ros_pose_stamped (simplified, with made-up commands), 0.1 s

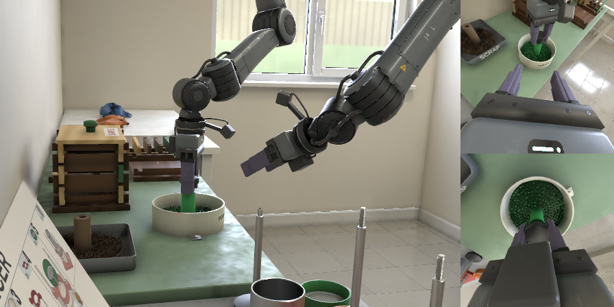R 221 -27 915, 0 0 -100, -36 -93 0, 42. L 111 140 997, 46 -70 -55, -83 -55 0, 60. Base. Camera 450 1147 1231, -26 -95 -20, -97 26 4
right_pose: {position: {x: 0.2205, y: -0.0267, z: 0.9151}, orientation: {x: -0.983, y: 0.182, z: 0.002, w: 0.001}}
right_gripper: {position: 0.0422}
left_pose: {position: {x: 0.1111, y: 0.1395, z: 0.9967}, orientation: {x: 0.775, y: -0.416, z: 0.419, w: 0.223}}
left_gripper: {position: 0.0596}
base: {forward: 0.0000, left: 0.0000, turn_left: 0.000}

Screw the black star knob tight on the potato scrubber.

right_pose: {position: {x: 0.2200, y: -0.0259, z: 0.9151}, orientation: {x: -0.917, y: 0.399, z: 0.002, w: 0.001}}
right_gripper: {position: 0.0322}
left_pose: {position: {x: 0.1111, y: 0.1394, z: 0.9968}, orientation: {x: 0.775, y: -0.416, z: 0.419, w: 0.223}}
